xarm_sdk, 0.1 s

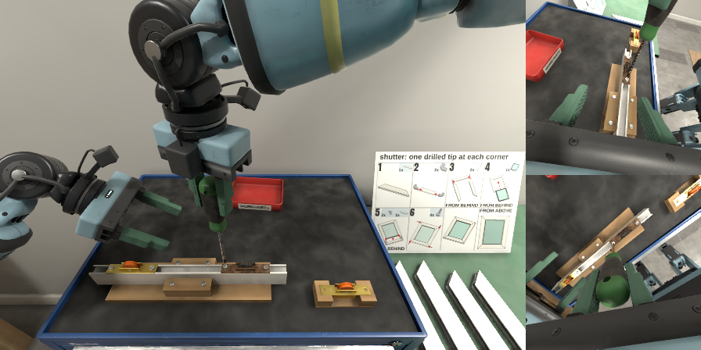R 373 73 234, -1 0 -100, -45 -89 1, 33. L 405 174 141, 1 -83 -56, -100 0 -2, 70. Base. Head 0 38. Camera 121 0 480, 79 0 -61, 0 -100 0
right.set_servo_cartesian([372.6, 73.3, 233.9, 179.6, 0.3, -26.9])
right.set_gripper_position(255)
left.set_servo_cartesian([404.7, 174.1, 141.4, -178.4, -55.9, -91.3])
left.set_gripper_position(540)
base.move(0.0, 0.0, 0.0)
head.move(0.0, 37.9)

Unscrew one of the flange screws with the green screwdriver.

right.set_servo_cartesian([372.0, 73.3, 233.6, 179.3, 0.2, -49.1])
right.set_gripper_position(11)
left.set_servo_cartesian([404.5, 174.3, 141.4, -178.3, -55.9, -91.3])
